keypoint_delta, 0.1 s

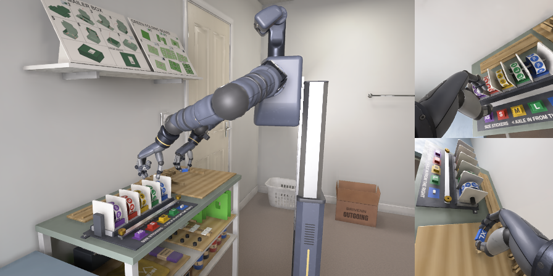R -119 376 1362, 0 100 0, -90 0 -44, 26, tips 16 26 124, 24 67 125, 6 66 125, -10 42 56, -22 41 51. L -210 300 998, 0 100 0, 97 0 -25, 35, tips 15 -22 124, 23 -72 125, 6 -72 125, -10 -41 66, -22 -39 59. Base. Camera 492, 0 16 99, 100 0 0

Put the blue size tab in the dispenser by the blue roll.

R502499442484500499515500503t501521494i499491497m499488495r500500501l501499501 L500500500496500501505500499t500500500i500500500m500500500r500500500l500500500 B500500500
